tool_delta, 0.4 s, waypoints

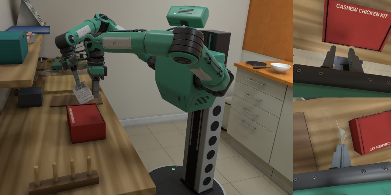R -320 381 1214, 30 94 -18, 28 -27 -92, 0. L -197 357 1002, -3 100 -2, -36 0 93, 30. Base. Camera 538, 1 34 94, 100 -4 0

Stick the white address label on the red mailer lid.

R512521489450487497500 L514507516500500501485 B500500500
